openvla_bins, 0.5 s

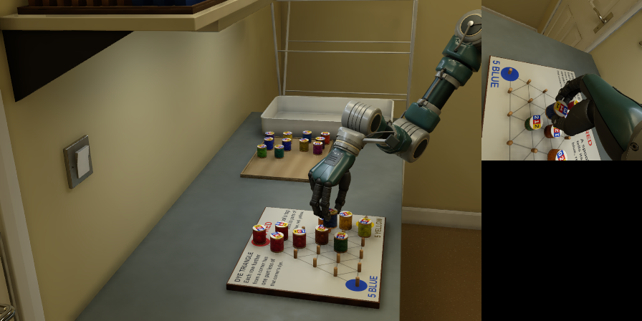R 205 115 1295, 0 94 35, -76 22 -61, 25, tips 15 28 124, 24 68 125, 6 68 125, -10 42 56, -22 42 51. Base. Camera 708, -4 -93 -37

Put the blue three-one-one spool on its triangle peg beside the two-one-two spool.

135 142 99 127 112 122 28 127 128 128 128 128 128 128 128 128 127 129 128 128 128 128 128 128 128
